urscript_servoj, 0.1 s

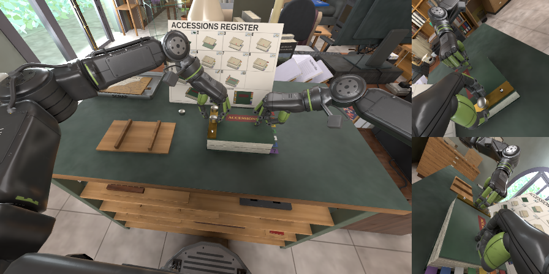R joints 81 53 -81 96 126 -49 -51, 496 -115 68, 8 35 -93, 20 91 36, 0, tips 21 44 80, 17 52 126, 6 44 75, -10 40 66, -20 34 61. L joints 94 30 -86 83 117 -68 -43, 495 37 83, -1 1 -100, 5 100 1, 26, tips 14 -27 124, 25 -67 125, 6 -70 125, -10 -43 55, -22 -42 50. Torso joints 330. Base. Head 7 49. Camera 99 10 436, 65 8 -75, 12 -99 0
servoj([1.4195, 0.9315, -1.4057, 1.6733, 2.2052, -0.8524, -0.8910]) # right
rq_move(255) # right
set_thumb([0.021, 0.044, 0.080]) # right
set_index([0.017, 0.052, 0.126]) # right
set_middle([0.006, 0.044, 0.075]) # right
set_ring([-0.010, 0.040, 0.066]) # right
set_little([-0.020, 0.034, 0.061]) # right
servoj([1.6337, 0.5198, -1.5021, 1.4438, 2.0364, -1.1925, -0.7482]) # left
rq_move(185) # left
set_thumb([0.014, -0.027, 0.124]) # left
set_index([0.025, -0.067, 0.125]) # left
set_middle([0.006, -0.070, 0.125]) # left
set_ring([-0.010, -0.043, 0.055]) # left
set_little([-0.022, -0.042, 0.050]) # left
set_torso([0.330])
set_base([0.000, 0.000, 0.0000])
set_head([0.1204, 0.8516])

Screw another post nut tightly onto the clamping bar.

servoj([1.4148, 0.9279, -1.4175, 1.6703, 2.1937, -0.8544, -0.8891]) # right
set_index([0.017, 0.048, 0.125]) # right
set_middle([0.006, 0.043, 0.074]) # right
servoj([1.7434, 0.5996, -1.6492, 1.6458, 1.8567, -0.9466, -0.2273]) # left
rq_move(186) # left
set_thumb([0.014, -0.028, 0.124]) # left
set_ring([-0.010, -0.042, 0.056]) # left
set_torso([0.328])
